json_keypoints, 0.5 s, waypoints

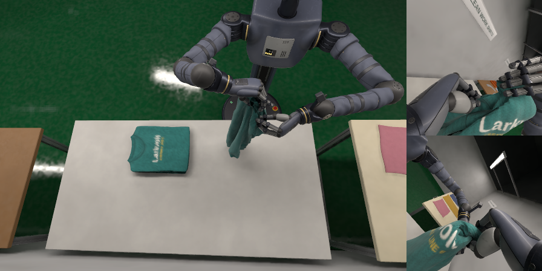R 528 -71 1414, 25 52 -82, -34 84 43, 3, tips 20 28 123, 21 47 124, 4 44 124, -12 47 122, -28 88 110. L 552 -52 1337, -17 -97 -17, -99 17 0, 0, tips 15 -39 125, 21 -52 126, 3 -49 126, -12 -47 122, -28 -49 110. Base. Camera 909 -145 2107, -32 -12 -94, -19 98 -6
{"right": {"points": [498.3, -133.8, 1511.7, 532.0, -80.9, 1408.7, 524.2, -61.9, 1418.5], "thumb": [20.1, 27.6, 123.2], "index": [21.0, 46.7, 124.4], "middle": [3.9, 43.9, 123.8], "ring": [-12.1, 47.3, 121.9], "little": [-27.7, 87.7, 109.7]}, "left": {"points": [571.6, 64.1, 1357.3, 541.7, -50.8, 1336.9, 561.4, -54.2, 1337.0], "thumb": [14.6, -38.6, 125.5], "index": [21.3, -52.2, 126.2], "middle": [3.3, -49.2, 125.6], "ring": [-12.4, -46.9, 122.0], "little": [-28.0, -48.8, 109.6]}, "base": [0.0, 0.0, 0.000]}

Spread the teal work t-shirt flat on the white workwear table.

{"right": {"points": [498.7, -134.1, 1512.2, 531.7, -80.2, 1409.8, 524.8, -63.5, 1418.3], "thumb": [19.4, 60.2, 109.5], "index": [17.7, 26.3, 113.5], "middle": [5.2, 36.5, 119.4], "ring": [-12.2, 47.6, 121.9], "little": [-27.2, 87.8, 110.0]}, "left": {"points": [575.5, 79.9, 1361.8, 544.7, -34.5, 1340.5, 564.4, -38.1, 1340.5], "thumb": [20.3, -80.7, 101.8], "index": [18.6, -26.9, 114.2], "middle": [4.9, -38.7, 119.6], "ring": [-12.4, -46.8, 122.0], "little": [-28.0, -48.7, 109.6]}}
